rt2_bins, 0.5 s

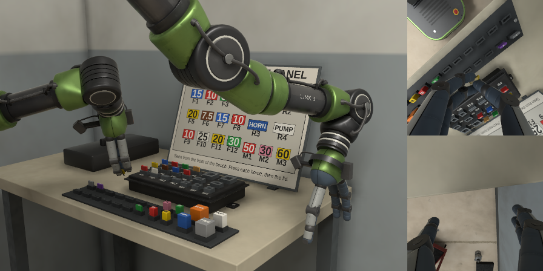R 568 -399 5, 0 0 -100, 100 0 0, 126, tips 0 -75 146, 12 74 147, -12 74 147. L 397 14 87, 22 6 -97, 65 73 19, 0, tips 0 5 144, 12 -8 147, -12 -1 145. Base. Camera -225 -773 376, 73 64 -22, 66 -75 -1

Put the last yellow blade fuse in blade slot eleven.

0 128 128 128 128 128 128 0 128 128 128 128 128 128 128 128 128 190 105 124 105 189 132 255 128 122 124 128 133 124 128 133 125 128 128 128
